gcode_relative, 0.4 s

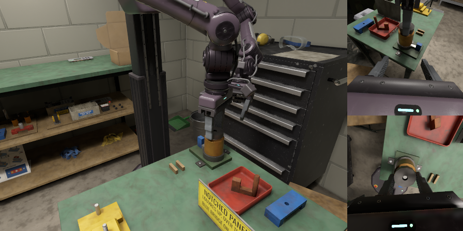R 484 -100 881, -1 0 -100, 31 -95 0, 50. L 429 24 876, 35 -76 -55, -91 -41 0, 78. Base. Camera 860 -488 1197, -75 49 -44, 57 82 -4

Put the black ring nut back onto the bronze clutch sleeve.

T1 G91 G1 X-0.5 Y-0.2 Z-0.3 A-0.1 B0.0 C-45.3 S40.0
